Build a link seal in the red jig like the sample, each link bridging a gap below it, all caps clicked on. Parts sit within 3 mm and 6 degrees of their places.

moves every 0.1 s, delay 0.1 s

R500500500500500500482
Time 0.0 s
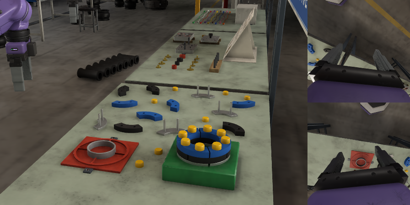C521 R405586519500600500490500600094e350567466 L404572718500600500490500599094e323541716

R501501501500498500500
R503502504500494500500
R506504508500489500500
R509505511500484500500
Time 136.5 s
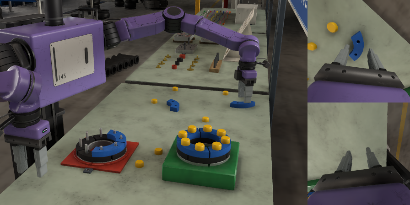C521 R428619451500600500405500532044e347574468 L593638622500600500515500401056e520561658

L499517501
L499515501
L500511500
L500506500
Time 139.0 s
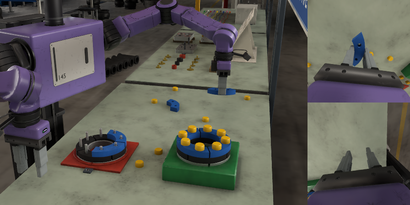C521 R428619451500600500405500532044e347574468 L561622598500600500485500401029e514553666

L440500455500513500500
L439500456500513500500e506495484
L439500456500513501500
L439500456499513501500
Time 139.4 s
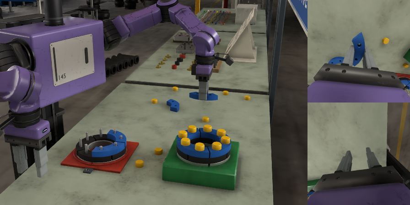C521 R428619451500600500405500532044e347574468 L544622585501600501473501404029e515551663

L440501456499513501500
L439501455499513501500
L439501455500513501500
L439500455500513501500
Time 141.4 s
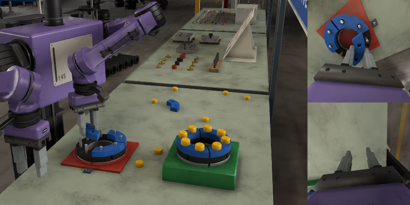C521 R428619450500600500405500532044e347574468 L449624513500600501415500447029e496548579

L490506493499502500500
hold
L498501500500501500500
hold
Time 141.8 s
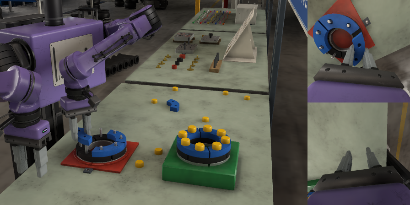C521 R428619450500600500405500532044e347574468 L446626512500600500415500448029e494549577

hold
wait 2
L501500500500499500500
L502502499500498500500
L502504499
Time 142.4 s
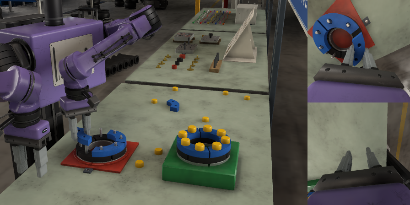C521 R428619450500600500405500532044e347574468 L446626512500600500414500448029e494549577

L501505499499498500500
L501506500
L500506500
L500507500500500500500
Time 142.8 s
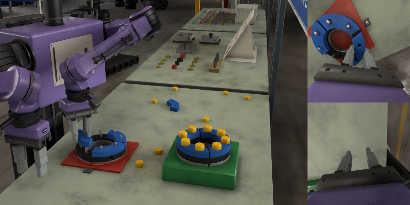C521 R428619450500600500405500532044e347574468 L446628511500600500416500446029e494550577

L500507500
L500509500
L499510500
L499512500
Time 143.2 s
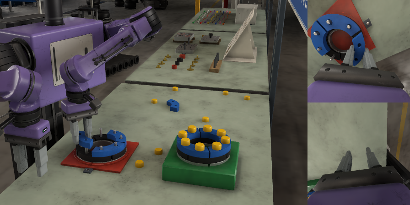C521 R428619451500600500405500532044e347574468 L447629511501600499416500446029e494551577

L499509500
L499507500
L499506501
L499507500
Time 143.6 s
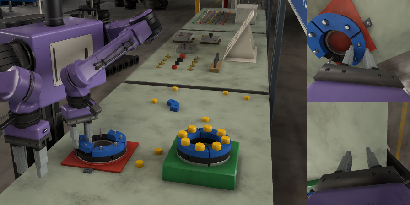C521 R428619450500600500405500532044e347574468 L447632511500600500416500446031e494552576

L500507500
L500506500
hold
hold
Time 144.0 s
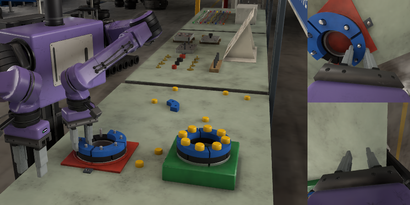C521 R428619450500600500405500532044e347574468 L446635511500600500416500447033e494554576

hold
L500500500500500500511
hold
hold
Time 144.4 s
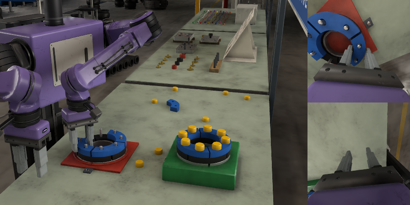C521 R428619450500600500405500532044e347574468 L446635511500600500415500447044e494554576

hold
L500500501
hold
hold
L500500500
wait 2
L500494500
L500487500
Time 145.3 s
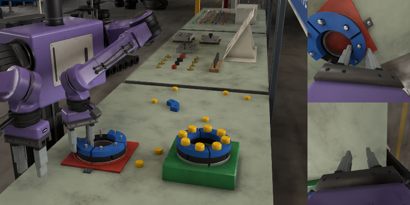C521 R428619450500600500405500532044e347574468 L446635511500600500416500447044e494554576

L500478500
L501473502
L507474511500501500500
L516479522500502500512
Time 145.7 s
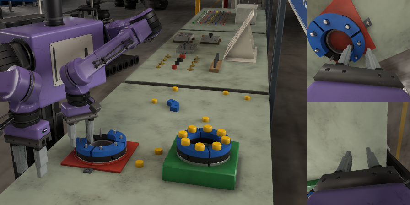C521 R428619450500600500405500532044e347574468 L446628512500600500415500447044e495550578

L527486537500503500500
L536490548501504500500e535483544
L541494556501505500500
L543496559501506500500
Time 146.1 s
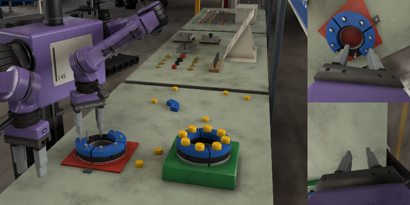C521 R428619450500600500405500532044e347574468 L453623521500600499414500449056e502546586

L542498560501506500500
L543499560501506500500
L543500560501505500500
L543501560501505500500
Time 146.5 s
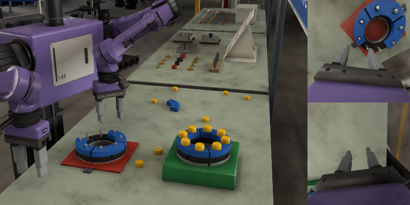C521 R428619450500600500405500532044e347574468 L467622540500600499411500455056e514543606

L543501560501505500500
L543501560501506500500
L543500560501506500500
L543500560501506499500
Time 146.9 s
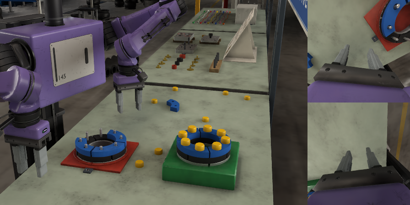C521 R428619450500600500405500532044e347574468 L483622562499600499408499461056e519543638

L543500561501505499500
L543500560501505499500
L542501561501505500500
L542502561501506500500
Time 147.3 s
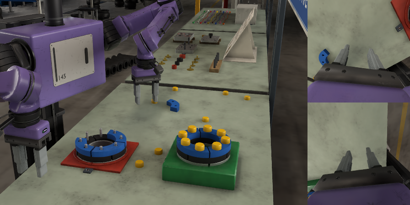C521 R428619450500600500405500532044e347574468 L495622579500600499406500466056e516547659

L541504561501506500500
L540507561501506500500
L538512560501506500500
L535518558501506500500
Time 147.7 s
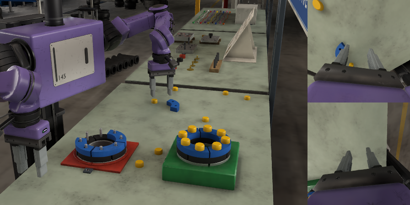C521 R428619451500600500405500532044e347574468 L511623602500600499404499473056e500570688

L530527551502505500500
L524533541502504500500
L515531527502503499500
L508524515
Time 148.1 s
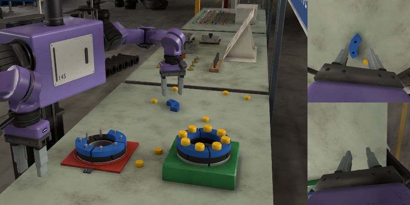C521 R428619451500600500405500532044e347574468 L520632618499600499402499478056e487588695

hold
L501506502
L501502501
hold
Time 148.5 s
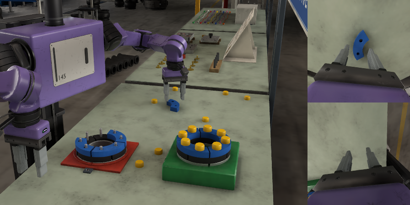C521 R428619451500600500405500532044e347574468 L521636620500600500402500480056e486590696

hold
hold
L500505499
L501510499
L501515499500501500500
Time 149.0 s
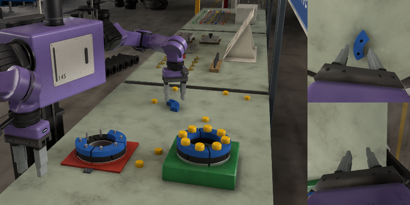C521 R428619451500600500405500532044e347574468 L521637620500600500402500479056e486589696

L502517499
L500515500
L500511500500500500500
L500506500
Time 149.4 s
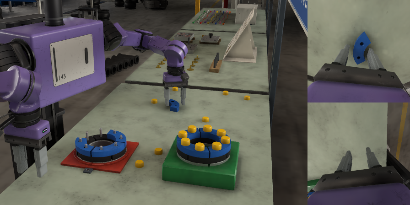C521 R428619451500600500405500532044e347574468 L522642620500600500402500480056e486590696

hold
hold
L500500500500500500460
L500500500500500500460
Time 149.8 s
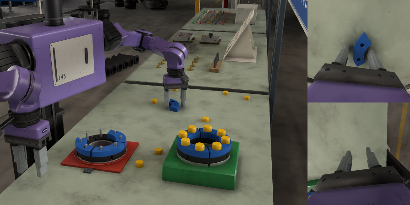C521 R428619451500600500405500532044e347574468 L522643620500600500402500480056e486590695

L500500500500500500460
L500500500500500500490
L500500500500500500490
L500500500500500500490
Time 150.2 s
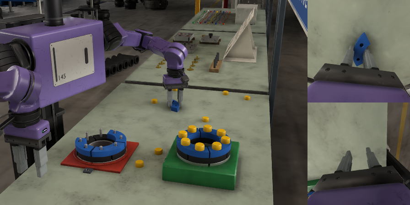C521 R428619451500600500405500532044e347574468 L522643620500600500402500480030e486590695

L500500500500500500490
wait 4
L500492500500498500500
L499482499500496500500
L496469494500490500500
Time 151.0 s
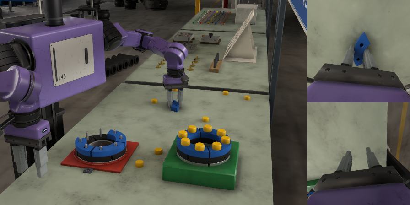C521 R428619451500600500405500532044e347574468 L522643620500600500402500480029e486590695

L492461488500484500500
L486460477500478500500
L480464469500476500500
L474472462500475500500
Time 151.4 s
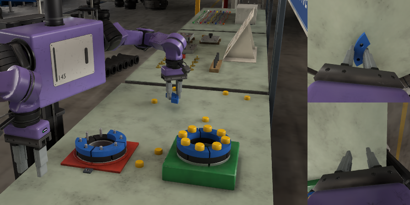C521 R428619451500600500405500532044e347574468 L520632616500600500406500465029e490587694

L471478459500475500500
L469485457500474500500
L468489455499474501500
L466494454499474501500e529442450
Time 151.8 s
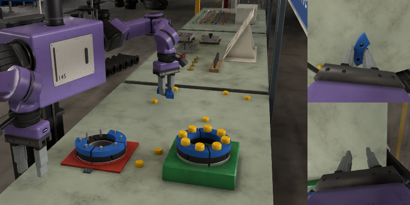C521 R428619451500600500405500532044e347574468 L511624604501600501420502440029e502566686

L464496453498474501500e526455446
L463499454498475501500e524466442
L463500454498475501500
L462500455499475501500
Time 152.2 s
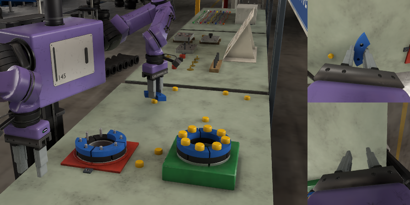C521 R428619451500600500405500532044e347574468 L499622587501600501444502417029e513545664

L462500455499474501500
L461500456499474501500
L461501456498475501500
L461501456498475501500
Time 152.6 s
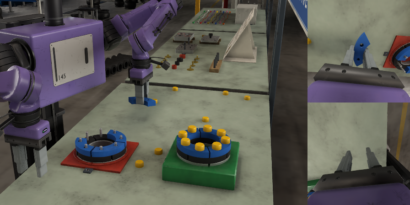C521 R428619450500600500405500532044e347574468 L487622572501600501471502404029e517539643

L461500456499475501500
L461500456499474501500
L461500456499474501500
L460501457499474501500
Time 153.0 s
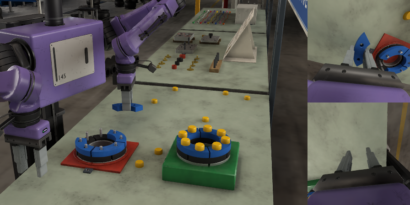C521 R428619451500600500405500532044e347574468 L476622560500600501495501400029e517538627

L461502457499475501500
L461503457499475500500
L462504457499475500500
L464506460499476500500
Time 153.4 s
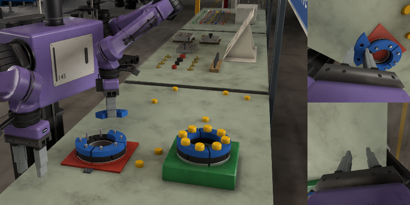C521 R428619450500600500405500532044e347574468 L464622546500600501524501403029e512538608

L469507466499479501500
L478508475499485501500
L487507485499490501500
L494505493
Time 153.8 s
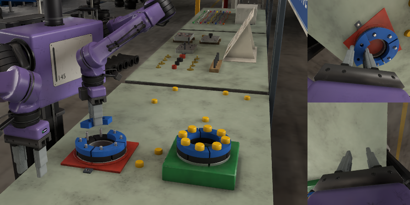C521 R428619450500600500405500532044e347574468 L453624534500600501547501412029e505541593

hold
L500501499
hold
hold
hold
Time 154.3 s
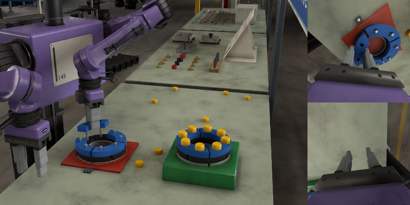C521 R428619450500600500405500532044e347574468 L452626532500600500551500414029e504542591

hold
L500501500
L500503500
L500505500
L500506500
L500506500
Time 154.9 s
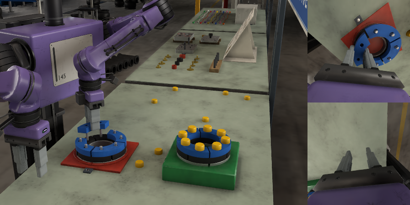C521 R428619450500600500405500532044e347574468 L452627532500600500551500414029e505543591

L500506500
L500506501
L500507501
L500507501
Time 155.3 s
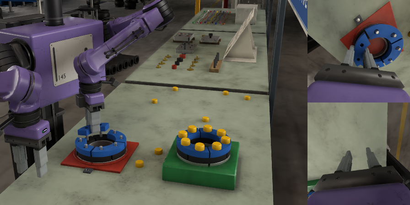C521 R428619450500600500405500532044e347574468 L452629532500600500551500414029e505544590

L500507500
L500506500
L500506500
L500506500
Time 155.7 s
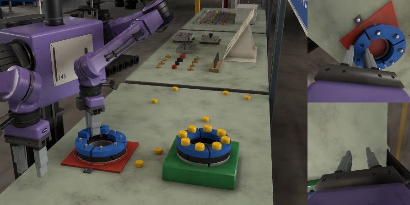C521 R428619450500600500405500532044e347574468 L452632532500600500551500414031e505545589

L500507500
L500507500
L500507500
L500505501
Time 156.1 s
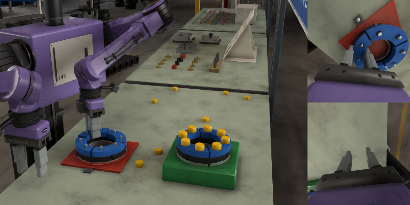C521 R428619450500600500405500532044e347574468 L452634532500600500551500414033e505546589

hold
hold
hold
L500500500
L500500500500500500511
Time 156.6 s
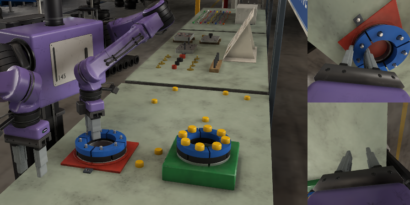C521 R428619450500600500405500532044e347574468 L452635532500600500551500414033e505547589

hold
hold
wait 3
L500494500
L500488500
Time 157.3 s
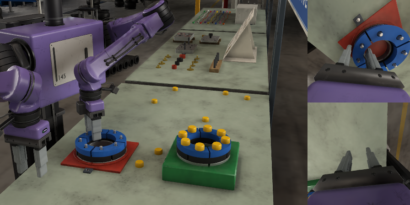C521 R428619450500600500405500532044e347574468 L452635532500600500551500414044e505547589

L500479500
L502473500
L512473498499503500500
L525478496500505499500
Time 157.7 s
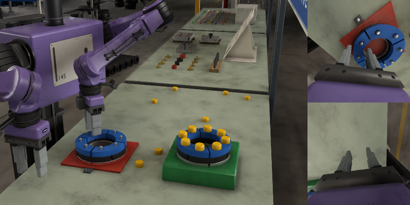C521 R428619450500600500405500532044e347574468 L452629532500600500551500414044e505544590

L542485492500508500500e509491519
L555490489500510500500e512495521
L564494486500511500500
L567497486500512500500
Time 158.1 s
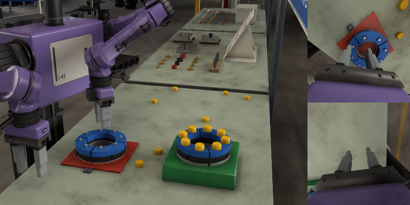C521 R428619450500600500405500532044e347574468 L466623530500600500543500410044e509541598

L568500486500512499500
L568503486500512499500
L568508486500512499500
L564515487500512500500
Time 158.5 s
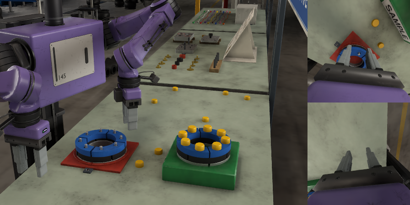C521 R428619451500600500405500532044e347574468 L488623525500600500530500405044e512544602

L550527490500510500500
L533537493499508500500
L516536497
L505529498499502499500
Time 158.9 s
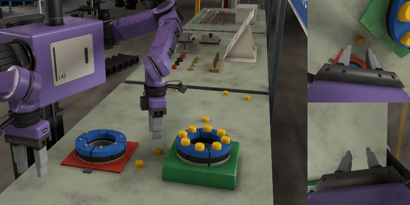C521 R428619450500600500405500532044e347574468 L503630522499600500520500402044e514549601

L500516500
hold
L500502500
hold
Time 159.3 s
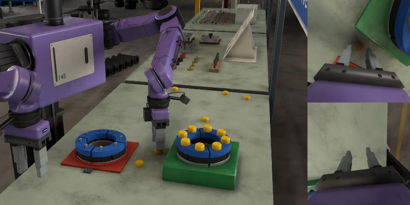C521 R428619450500600500405500532044e347574468 L505637522500600499518499402044e515553600

hold
hold
L500504500501500500500
L501508501
L501513501
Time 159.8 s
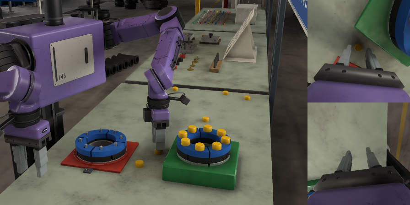C521 R428619451500600500405500532044e347574468 L505639522500600500518500402044e515554599

L501514500
L500512500
L500509500
hold
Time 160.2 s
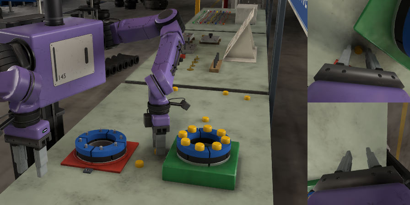C521 R428619450500600500405500532044e347574468 L505643522500600500518500402044e515556599

hold
hold
L500500501500500500460
L500500501500500500460
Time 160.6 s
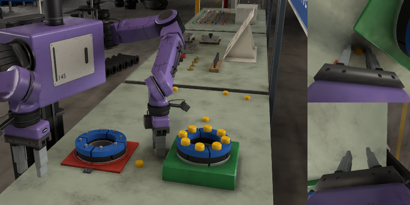C521 R428619450500600500405500532044e347574468 L505643522500600500518500402043e515556599

L500500500500500500470
hold
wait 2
L500491500
L500480501
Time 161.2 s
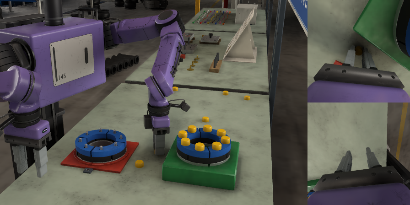C521 R428619450500600500405500532044e347574468 L505643522500600500518500402025e515556599

L500463500
L497452501
L486451504500501500500
L472459509500502500500
